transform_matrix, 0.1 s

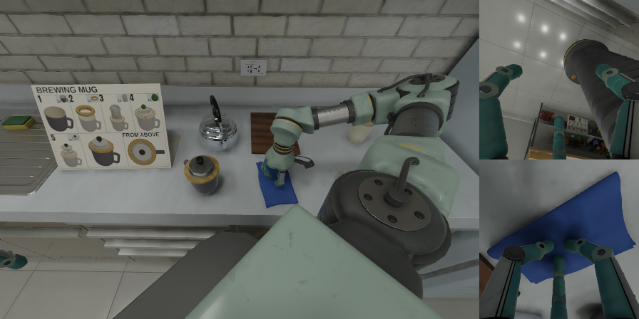R 285 -429 17, 0 0 -100, 12 99 0, 19, tips 0 -18 147, 15 9 146, -15 8 147. L 362 207 253, 0 0 -100, 12 -99 0, 117, tips 0 67 147, 57 -33 147, -57 -33 147. Base. Head -44 48. Camera 81 -55 575, 48 -46 -75, -69 -72 0
right matrix: -0.993 0.121 0.000 0.285 0.121 0.993 0.001 -0.429 0.000 0.001 -1.000 0.017; gripper: 0.019; thumb: 0.000 -0.018 0.147; index: 0.015 0.009 0.146; middle: -0.015 0.008 0.147
left matrix: 0.993 0.120 0.003 0.362 0.120 -0.993 -0.001 0.207 0.003 0.001 -1.000 0.253; gripper: 0.117; thumb: 0.000 0.067 0.147; index: 0.057 -0.033 0.147; middle: -0.057 -0.033 0.147
base: 0.000 0.000 0.000
head: -0.761 0.846

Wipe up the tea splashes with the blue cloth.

right matrix: -0.993 0.121 -0.002 0.268 0.121 0.993 0.001 -0.453 0.002 0.001 -1.000 0.013; gripper: 0.020; thumb: 0.000 -0.019 0.147; middle: -0.015 0.009 0.147
left matrix: 0.993 0.120 0.004 0.363 0.120 -0.993 -0.002 0.207 0.004 0.002 -1.000 0.253; thumb: 0.000 0.066 0.147; index: 0.058 -0.033 0.147; middle: -0.058 -0.033 0.147
